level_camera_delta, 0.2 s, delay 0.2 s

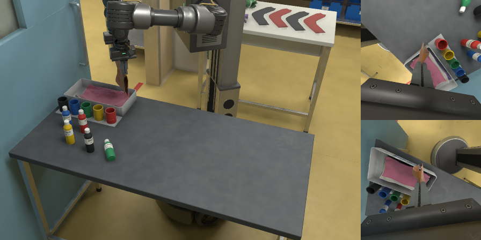R -301 900 1710, 0 100 0, 95 0 31, 2. L -246 900 1546, 0 100 0, -95 0 -32, 2. Base. Camera 1142, 1 61 80, 100 -1 0

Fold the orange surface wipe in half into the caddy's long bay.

R467500503500481500502 L494500514500481500502 B500500500
